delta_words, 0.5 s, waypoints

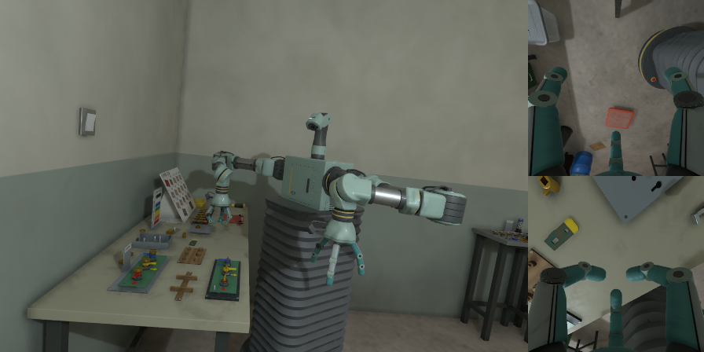R -172 401 1374, 1 100 3, 90 -2 43, 32, tips 0 -24 133, 21 12 133, -21 12 133. L 245 338 818, 0 100 0, -61 0 80, 142, tips 0 82 147, 71 -41 147, -71 -41 147. Base. Camera 488, 1 11 99, 99 -11 0

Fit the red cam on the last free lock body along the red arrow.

R left 23 away 204 ccw 5 close 1t500500500i500500500m500500500 L away 1 B500500500
